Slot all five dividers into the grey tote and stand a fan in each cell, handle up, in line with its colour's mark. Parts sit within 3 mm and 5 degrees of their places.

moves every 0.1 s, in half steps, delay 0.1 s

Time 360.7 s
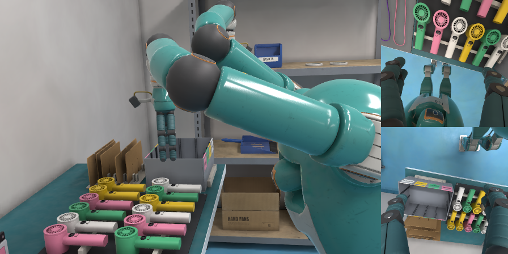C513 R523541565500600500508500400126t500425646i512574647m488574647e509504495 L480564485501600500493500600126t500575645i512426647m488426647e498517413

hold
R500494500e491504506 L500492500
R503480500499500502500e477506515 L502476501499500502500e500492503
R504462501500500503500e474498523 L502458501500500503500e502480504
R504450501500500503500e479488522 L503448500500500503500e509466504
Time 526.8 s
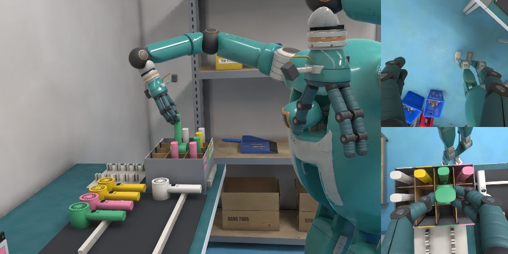C513 R480568581547588490483497401022t500480646i512522646m488518646e515506629 L552544414501600500466500594126t500575645i512426647m488426647e621505392

R500556500
R499556502
R497550500500500500500
R497542500
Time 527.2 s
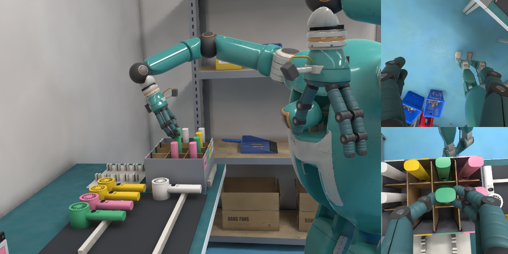C513 R480581581547587489483497401022t500480646i512522646m488518646e513509628 L552543414500600500466500594126t500575645i512426647m488426647e621505392

R500528500
R500516500
R500506500500500500500
R500502500
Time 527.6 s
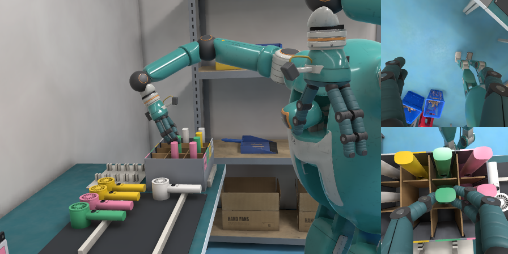C513 R479585581547587489483497402022t500480646i512522646m488518646e512511627 L552543414501600500466500594126t500575645i512426647m488426647e621505392

hold
hold
R500502500t500510497i500489497m500495499
Rt500503499i500496499m500498499
R500502500t500499500i500501500m500501500
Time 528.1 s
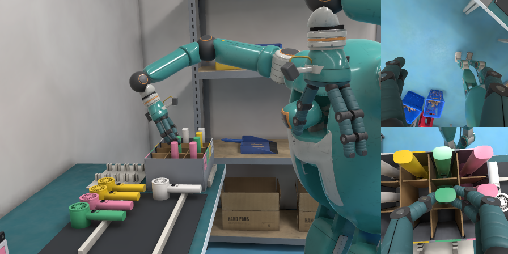C513 R479586581548587489483497402022t500480646i512522647m488518646e512511627 L552544414501600500466500594126t500575645i512426647m488426647e621505392

Rt500498500i500502500m500502500
Rt500497500i500503500m500504500
R500498500t500496500i500504500m500505500
R500492500t500493499i500506499m500507500
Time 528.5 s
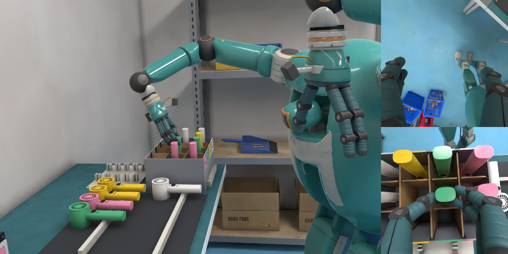C513 R479586581548587489483497402028t500477646i512524647m488520646e512511627 L552544414501600500466500594126t500575645i512426647m488426647e621505392

R500484500i500503500
R500468500i500501500
R498454496t500499500
R489450477503500510500
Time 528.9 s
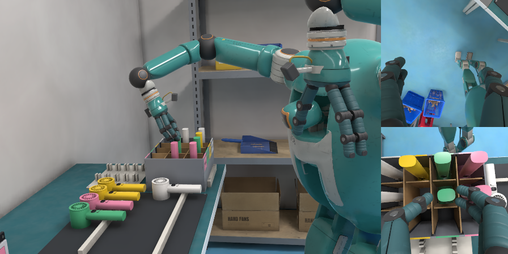C513 R479579581547587489483497401038t500471645i512528647m488526646e513509628 L552543414501600500466500594126t500575645i512426647m488426647e621505392

R477458456505500521500
R468482438506500529500m500501501e489478475
R463506429507500532500e481482464
R461516425507500535500
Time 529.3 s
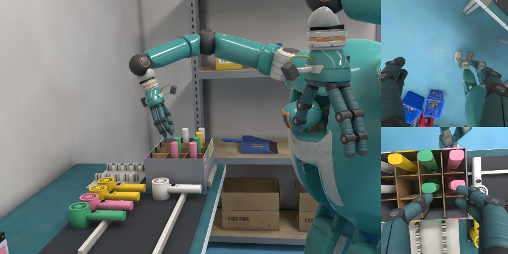C513 R473575568529595493483498401039t500472645i512528647m488527647e510505622 L552543414501600500466500594126t500575645i512426647m488426647e621505392

R461516425507500535500
R462514426507500535500
R462516426506500536500
R461518425506498536500
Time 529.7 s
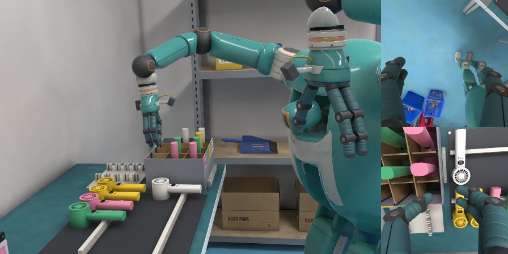C513 R464578552503600498484499401039t500472645i512528647m488528647e505504613 L552544414501600500466500594126t500575645i512426647m488426647e621505392

R461518425507498535500
R462518426507500535500e479492433
R461516428507500535500
R462516426508498537500
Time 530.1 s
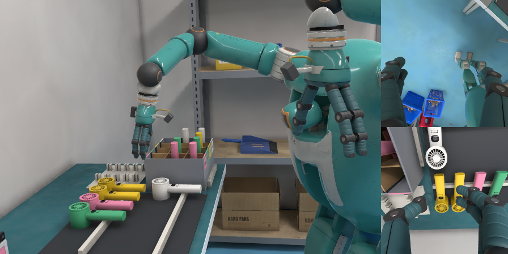C513 R455582535477597504484500401039t500472645i512528647m488528647e500503598 L552544414501600500466500594126t500575645i512426647m488426647e621505392

R462518426508500537500
R462518426507500535500
R462518426507498535500
R468524428507498535500
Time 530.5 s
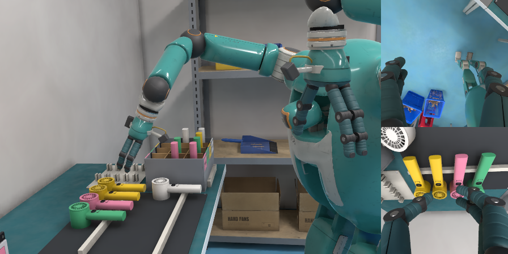C513 R446586519452587509485502401039t500472645i512528647m488528647e497507579 L552543414501600500466500594126t500575645i512426647m488426647e621505392

R475530428507500535500e502526408
R489538430506500536500
R502546432506498536500
R519556442507498532500
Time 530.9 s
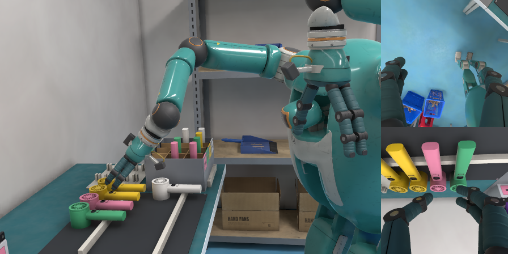C513 R443595503431571513484502401039t500472645i512528647m488528647e498515559 L552544414501600500466500594126t500575645i512426647m488426647e621505392

R528556454506500526500
R525544469504500518500
R517528483502500511500
R507512493501500506500
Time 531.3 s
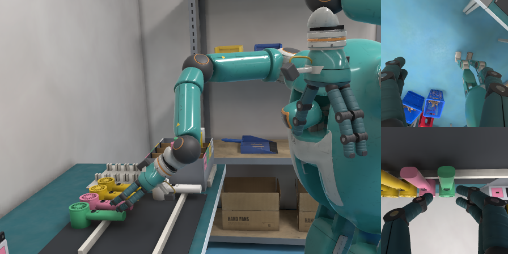C513 R448604496421559515484503401039t500472645i512528647m488528647e502525548 L552543414501600500466500594126t500575645i512426647m488426647e621505392

hold
hold
hold
R497508500500498500500t500499500i500501500m500501500
R496518499
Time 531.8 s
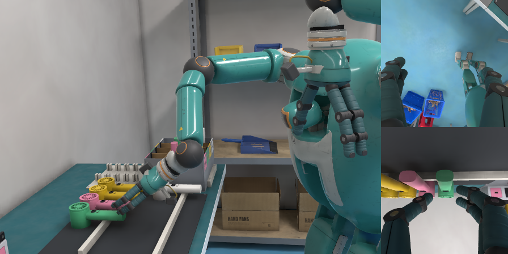C513 R448604496420559515484503401039t500472645i512528647m488528647e502526547 L552543414501600500466500594126t500575645i512426647m488426647e621505392

R491528499e504516491
R488530499t500499500
R492528501
R494520501
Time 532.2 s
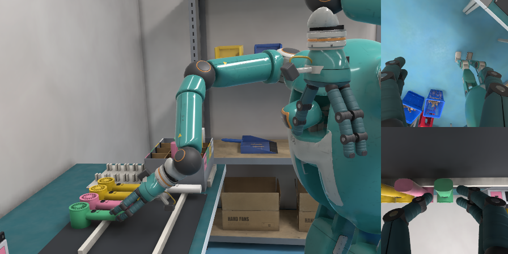C513 R446610496420559515484503401040t500471645i512528647m488528647e502530546 L552544414501600500466500594126t500575645i512426647m488426647e621505392

R498510499500498500500
R500504500
hold
hold
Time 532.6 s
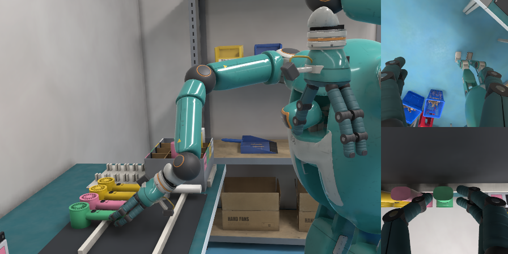C513 R445613496420559514485503401041t500470645i512528647m488528647e503531546 L552543414501600500466500594126t500575645i512426647m488426647e621505392

Rt500504500i500496500m500495500
R500502500t500512500i500488500m500487500
Rt500512500i500488500
Ri500492500m500496500
Rt500508497i500494497m500494497
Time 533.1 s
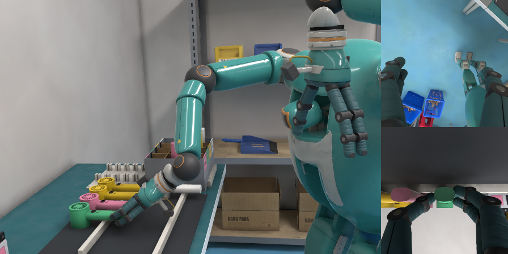C513 R445613496420559514485503401025t500478646i512521647m488520648e503532546 L552543414501600500466500594126t500575645i512426647m488426647e621505392

R500498500t500520490i500485493m500485493
R500486500t500530484i500476489m500475489
R500468500498500499500t500530484i500476490
R500440500498500489500t500528486m500477491
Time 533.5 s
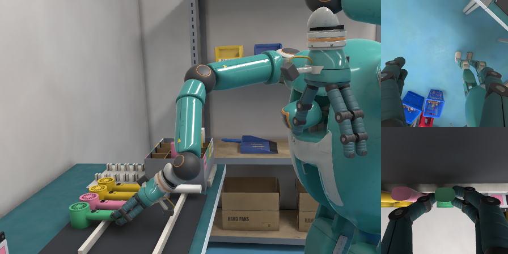C513 R445611496420559514485503401021t500480645i512521646m488517646e502529547 L552544414501600500466500594126t500575645i512426647m488426647e621505392

R497416500496500478500t500521491i500480493m500484494
R497398500494500471500t500522491e492418541
R498392503495500466500t500525488i500477491m500482492e497422542
R496388505494500464500t500528486i500475489m500479491e497432545
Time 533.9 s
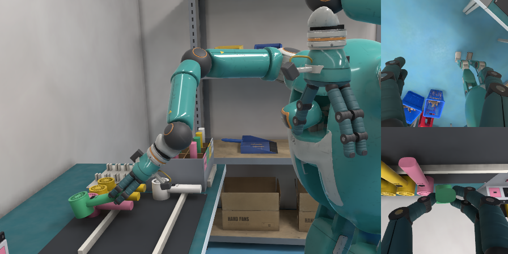C513 R445592496432572511486502401021t500480644i512521646m488517646e500512555 L552543414500600500466500594126t500575645i512426647m488426647e621505392

R499396514492500463500t500529485i500473489m500478491e499446546
R506404536493500465500
R511408560493500468500
R518438582495500466500
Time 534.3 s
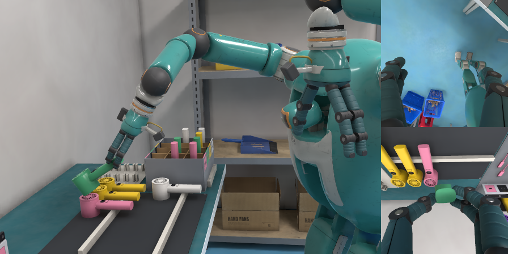C513 R446569501454588507487501401021t500481644i512521646m488517646e500501569 L552543414500600500466500594126t500575645i512426647m488426647e621505392

R518448592494500471500
R520454596495500472500
R521456597497500473500e512480583
R521460597495500472500e515484578
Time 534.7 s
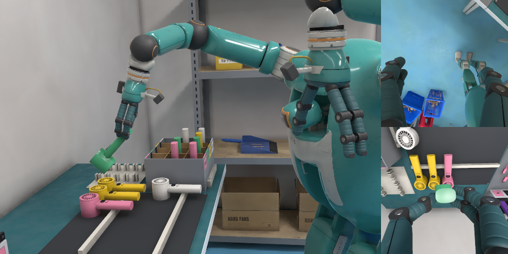C513 R451558521475597503488500401021t500481644i512521646m488517646e501497589 L552544414501600500466500594126t500575645i512426647m488426647e621505392

R520464598495502469500e516494573
R521468601495500466500e516500566
R521476604496500465500e517506562
R520478603494500464500e516510553
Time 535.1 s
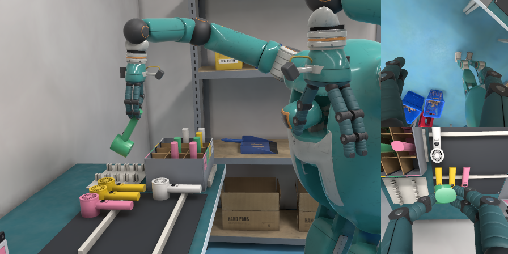C513 R456550544498600498488498401021t500481644i512521646m488517646e505496605 L552543414500600500466500594126t500575645i512426647m488426647e621505392

R521486601494500464500e512514545
R521488601494500464500e512512538
R521494601495500462500e507514527
R519492593494500464500
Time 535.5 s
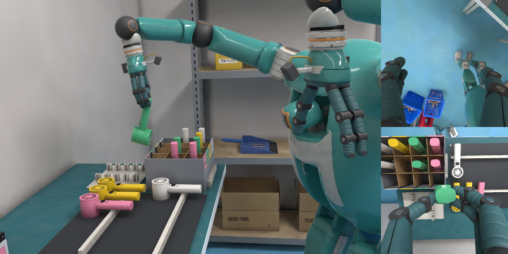C513 R461547566526596494488497401021t500481644i512521646m488517646e507499614 L552544414501600500466500594126t500575645i512426647m488426647e621505392

R518494582495500469500
R513496561496500478500
R509496536498500486500e501494498
R504498515500500493500e503484492
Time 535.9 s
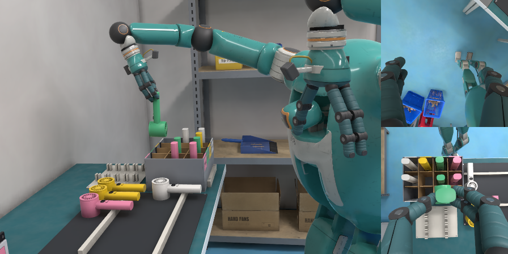C513 R464545582545589490487495401021t500481644i512521647m488517646e508501616 L552543414501600500466500594126t500575645i512426647m488426647e621505392

R500498503e501494496
Re498502499
hold
hold
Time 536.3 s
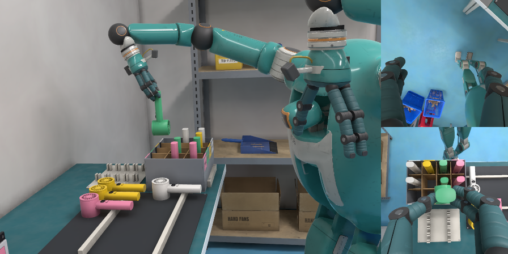C513 R465545583547588490487496401021t500481644i512521647m488517646e508501615 L552544414501600500466500594126t500575645i512426647m488426647e621505392

R500510500t500526487i500476489m500480491
R498526499502500501500t500522491i500479492m500484494
R497540500502502501500t500519492i500482493m500487494
R497546500502504501500t500516494i500484494m500489496
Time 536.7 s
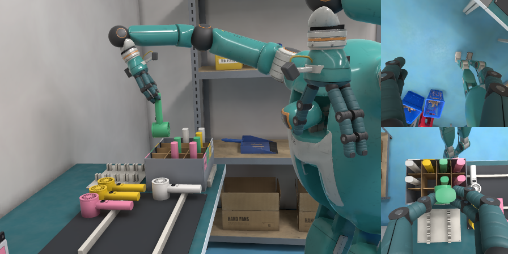C513 R465549583546588491487496401021t500481644i512521647m488517646e508502616 L552543414501600500466500594126t500575645i512426647m488426647e621505392

R499544502t500515494i500485494m500490496
R500536500t500514495m500491497
R500528500t500513495i500485495m500492497
R500522500i500486495
